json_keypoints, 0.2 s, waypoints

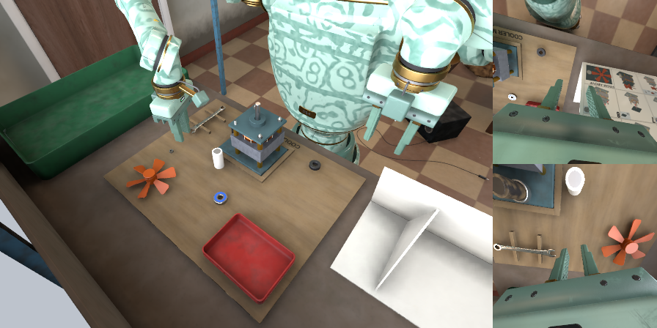R 502 -151 891, 1 0 -100, 93 37 1, 24. L 352 260 1010, 1 0 -100, -1 100 0, 46. Base. Camera 777 320 1375, -47 -44 -76, -66 75 -3
{"right": {"points": [501.4, -151.3, 1011.4, 482.0, -159.4, 891.2, 522.8, -143.1, 891.5]}, "left": {"points": [351.3, 259.7, 1130.4, 352.0, 292.6, 1010.4, 352.8, 227.0, 1010.4]}, "base": [0.0, 0.0, 0.000]}

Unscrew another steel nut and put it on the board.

{"right": {"points": [482.4, -135.9, 1026.8, 461.1, -134.0, 906.7, 505.0, -136.6, 906.9]}, "left": {"points": [351.2, 259.9, 1130.1, 351.9, 292.7, 1010.2, 352.7, 227.1, 1010.1]}}
